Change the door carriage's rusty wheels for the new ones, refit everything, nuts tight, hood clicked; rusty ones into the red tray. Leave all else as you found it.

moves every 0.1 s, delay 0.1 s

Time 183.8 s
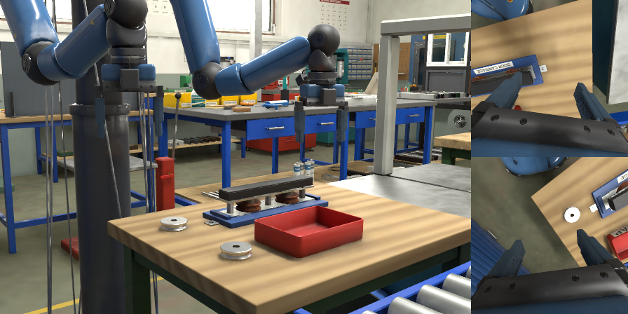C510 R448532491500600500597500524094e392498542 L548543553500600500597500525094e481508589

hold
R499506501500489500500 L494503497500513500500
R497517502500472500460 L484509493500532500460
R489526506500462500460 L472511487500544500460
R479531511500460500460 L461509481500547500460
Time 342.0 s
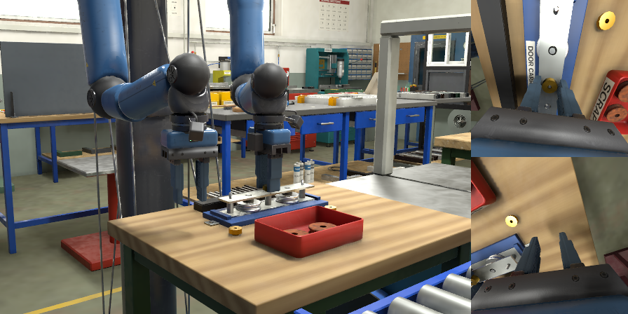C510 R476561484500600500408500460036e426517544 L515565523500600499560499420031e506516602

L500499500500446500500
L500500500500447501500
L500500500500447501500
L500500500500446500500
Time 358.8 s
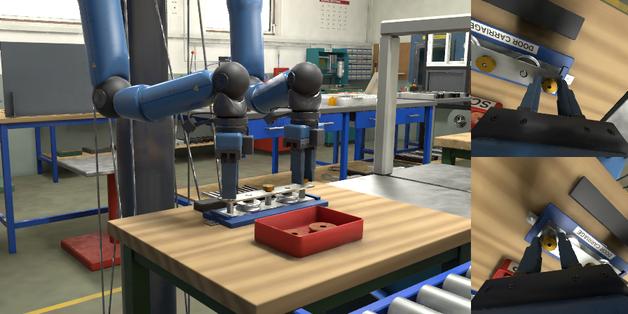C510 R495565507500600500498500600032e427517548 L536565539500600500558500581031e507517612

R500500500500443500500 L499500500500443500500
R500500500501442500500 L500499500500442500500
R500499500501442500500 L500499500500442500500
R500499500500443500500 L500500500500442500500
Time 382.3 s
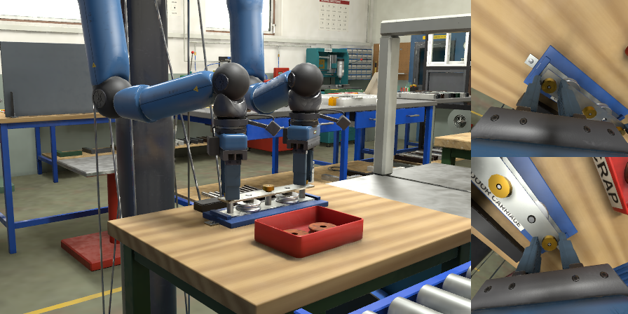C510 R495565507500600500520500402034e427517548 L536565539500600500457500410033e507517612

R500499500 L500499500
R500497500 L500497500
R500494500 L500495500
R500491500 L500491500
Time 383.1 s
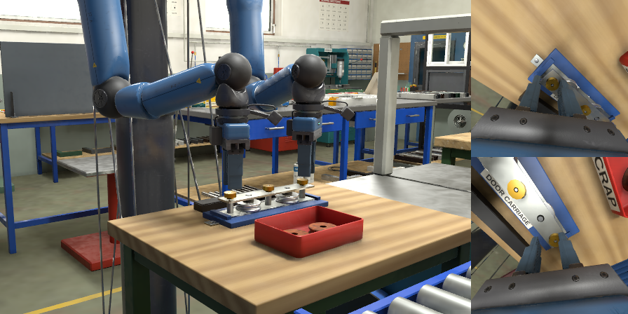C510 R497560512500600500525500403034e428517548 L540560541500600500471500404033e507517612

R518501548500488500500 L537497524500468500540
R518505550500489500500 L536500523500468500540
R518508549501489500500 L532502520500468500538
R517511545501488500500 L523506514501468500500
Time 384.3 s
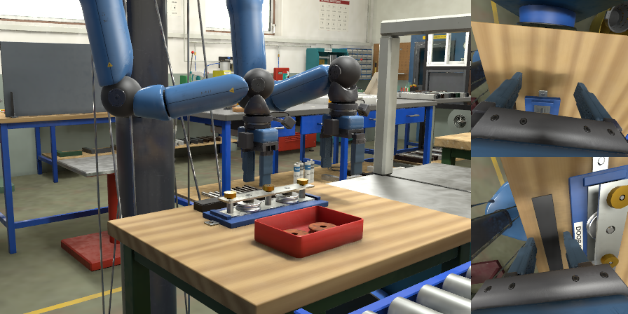C510 R510568550500600500561500421050e431517553 L561561554500600499552500415094e509517613

R474513480
R476516483
R485515490
R493512495
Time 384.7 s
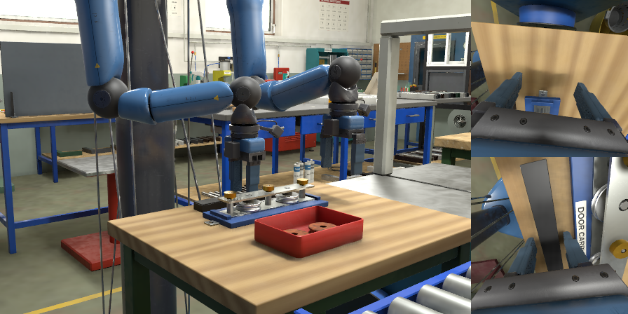C510 R502574543500600500561500421050e423517553 L561561554500600499552500415094e509517613

R499507498
R501503500
hold
hold
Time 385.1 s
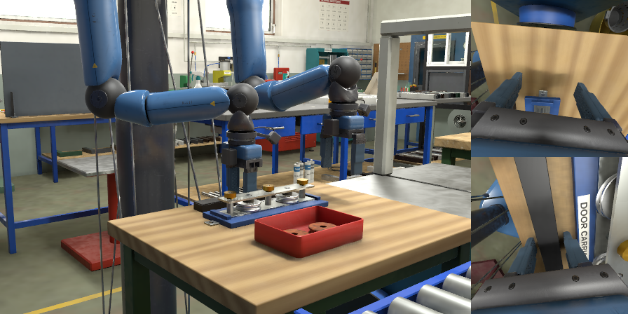C510 R501576542500600500561500421050e422517553 L561561554500600499552500415094e509517613

R499500500500500500473
hold
hold
hold
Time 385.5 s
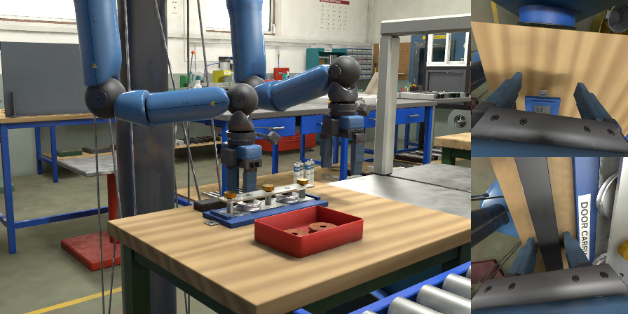C510 R501576542500600500561500421050e422517553 L561561554500600499552500415094e509517613

hold
hold
hold
hold
R500496500
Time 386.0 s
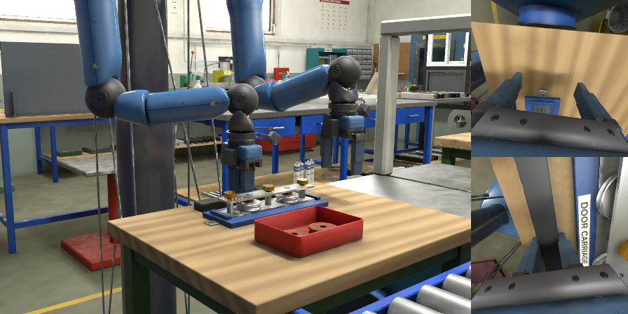C510 R501576542500600500561500421033e422517553 L561561554500600499552500415094e509517613

R501490499
R505480494
R510471487
R516468478
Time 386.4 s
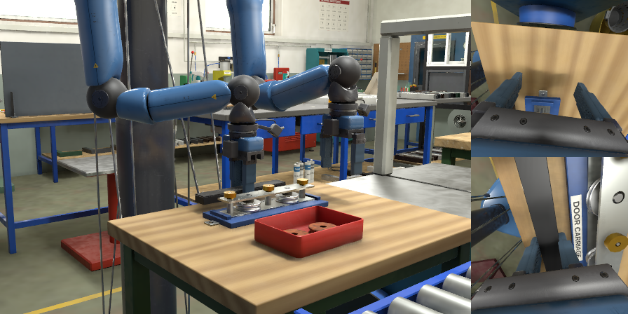C510 R502570540500600500561500421033e423517553 L561561554500600499552500415094e509517613

R521470471
R524477468 L500500500
R523486470
R516498478
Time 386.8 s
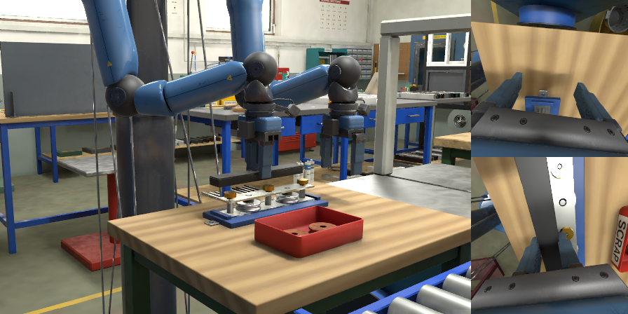C510 R512559528500600500561500421033e435516549 L561561554500600499552500415094e509517613

R509507487
R503506495
R500502499
hold
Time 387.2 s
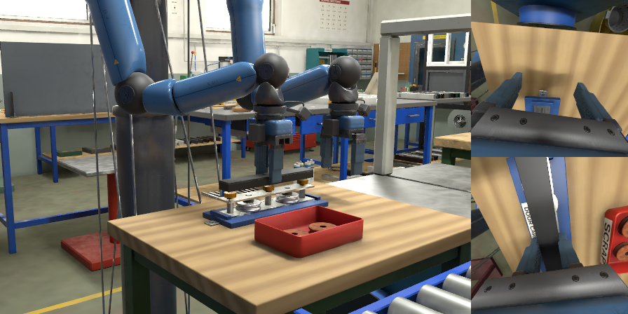C510 R516560523500600500561500421033e440515546 L561561554500600499552500415094e509517613

hold
R500502501
R500504502
R500505501
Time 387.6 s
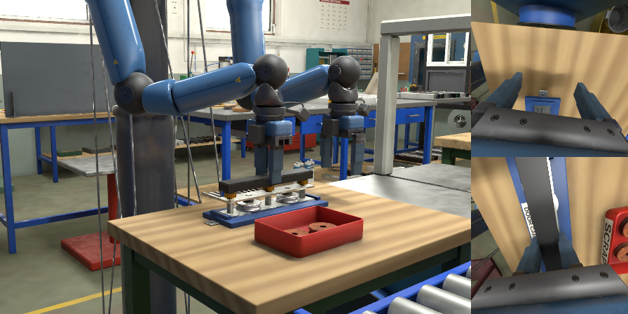C510 R516561523500600500561500421033e440515546 L561561554500600499552500415094e509517613

R500505500
R500505500
R500506500
R500505500
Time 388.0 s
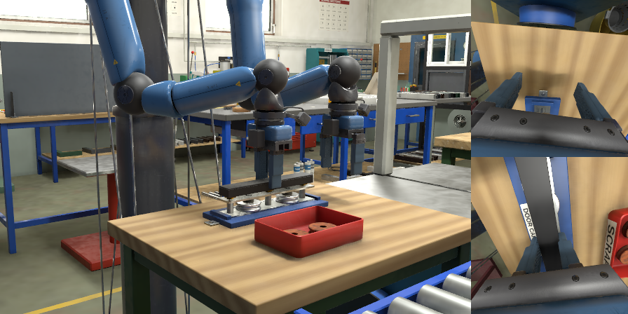C510 R516564523500600500561500421033e440515546 L561561554500600499552500415094e509517613

R500504500
hold
hold
R500506501
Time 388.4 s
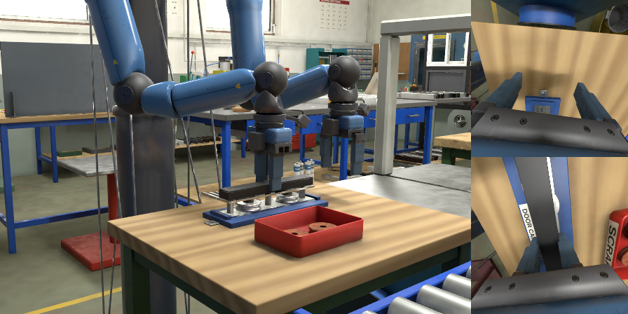C510 R516565523500600500561500421033e440515546 L561561554500600499552499415094e509517613

R500510501
R500514501
R499516501
R499516501
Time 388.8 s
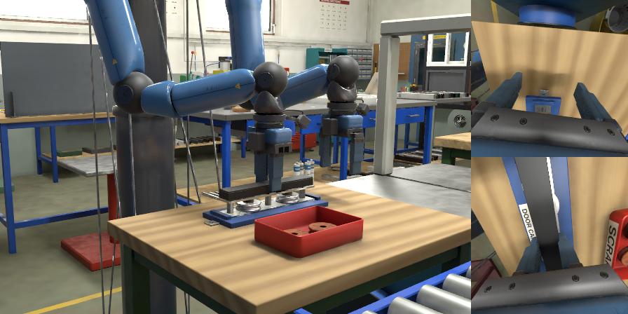C510 R516565523500600500561500421033e440514546 L560561555500600499552499415094e509517613

hold
R500516501
hold
R500514501
R500508501
R500501501500500501513
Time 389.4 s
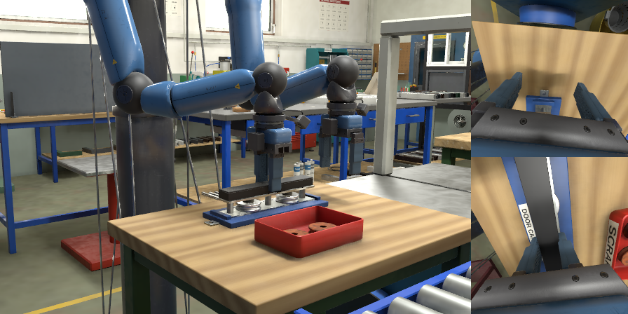C510 R516565523500600500561499421033e440515546 L560561555500600499552499415094e509517613

R500499501
hold
hold
hold
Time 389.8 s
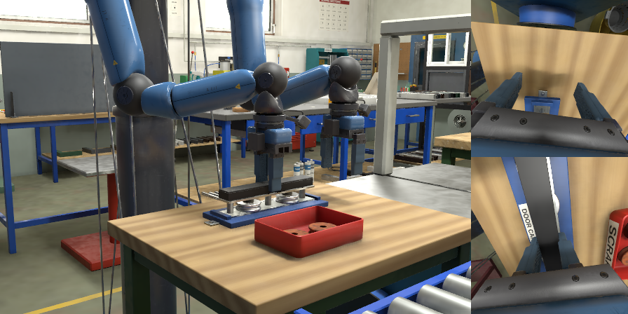C510 R516565523500600500561500421036e439515547 L561561554500600499552500415094e509517613

hold
hold
R500497500
R500494500
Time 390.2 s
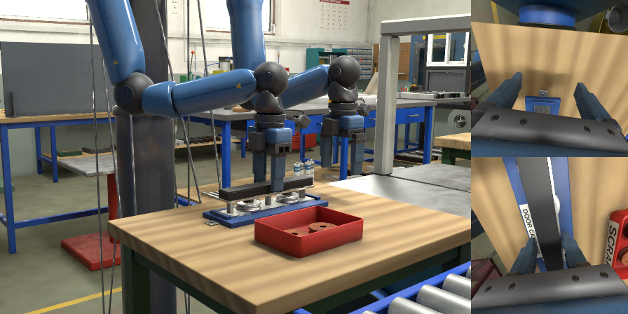C510 R516565523500600500561500421046e440515547 L561561554500600499552499415094e509517613

R500490500
R497486499
R486486490500505500500
R472489479500510500540
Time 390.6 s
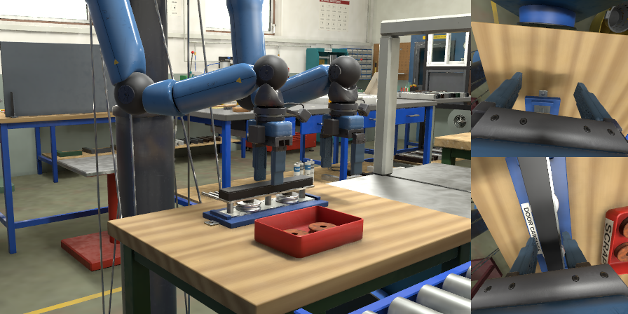C510 R515560523500600500561500421046e440515546 L561561554500600499552500415094e509517613

R463491472500511500540
R458493469500511500540
R458495469500512500540
R461497471500512500540
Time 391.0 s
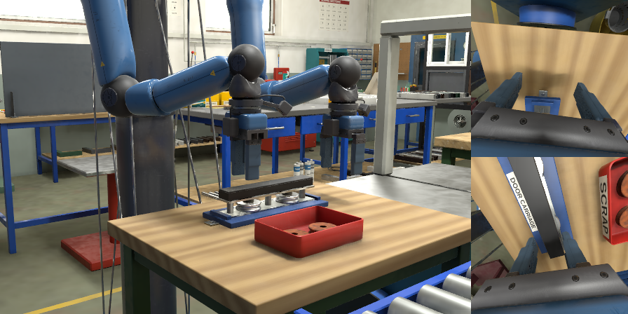C510 R500556511500600500547500412046e431516547 L561561554500600499552500415094e509517613

R470498477500511501534
R480499484500510501500
R490499492499507500500
hold
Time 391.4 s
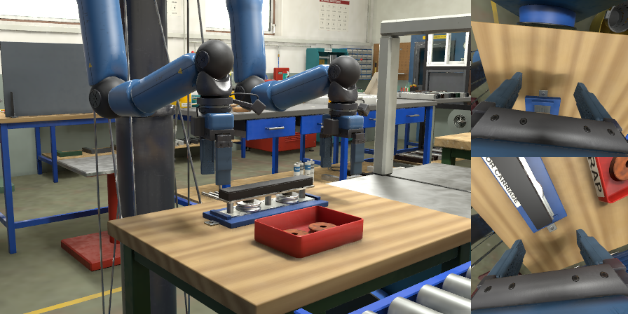C510 R487555501500600501531500405094e426517548 L561561554500600499552499415094e509517613

R500500500500500501500
hold
R500500500
hold
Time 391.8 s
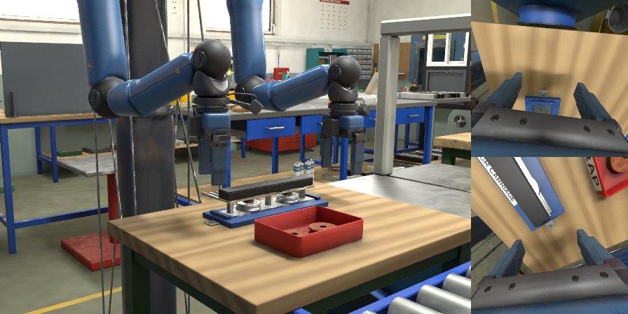C510 R486555500500600500529500404094e426517548 L561561554500600499552500415094e509517613

hold
hold
hold
hold
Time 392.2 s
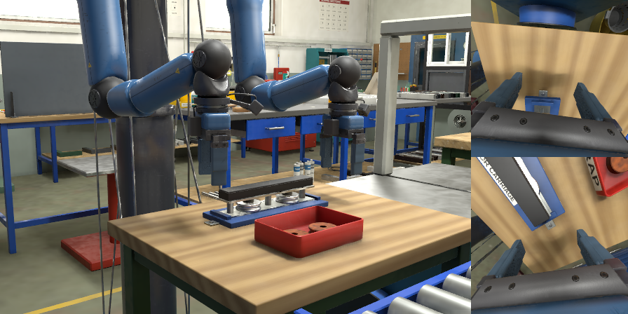C510 R486555500500600500529500404094e426517548 L561561554500600499552500415094e509517613

hold
hold
hold
hold
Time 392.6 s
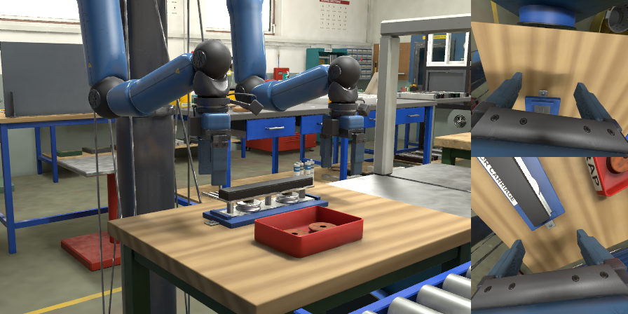C510 R486555500500600500529500404094e426517548 L561561554500600499552500415094e509517613

done
